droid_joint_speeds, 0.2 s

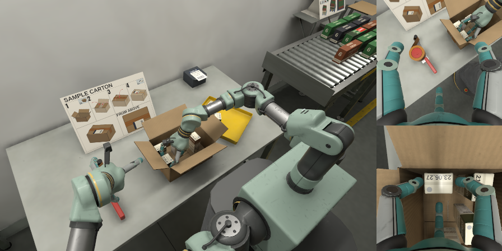R joints 87 14 -103 92 -105 61 -89, 489 87 95, 1 43 -91, 86 -47 -21, 70, tips 0 -44 147, 39 22 147, -36 20 146. L joints 74 91 -46 127 -100 85 -81, 401 357 346, 52 -37 -77, -19 -93 32, 142, tips 0 82 147, 71 -41 147, -71 -41 147. Torso joints 358. Base. Camera -22 440 1015, 51 -44 -74, -60 -80 6

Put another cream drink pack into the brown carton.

[0.19, 0.03, 0.08, 0.09, 0.12, 0.15, -0.01, 0.50, 0.000, 0.005, -0.005, 0.000, 0.000, 0.000, 0.000, 0.000, 0.000, 0.00, 0.00, 0.00, 0.00, 0.00, 0.00, 0.00, 0.00, 0.000, 0.000, 0.000, 0.000, 0.000, 0.000, 0.000, 0.000, 0.000, 0.000, 0.000, 0.000, 0.00]
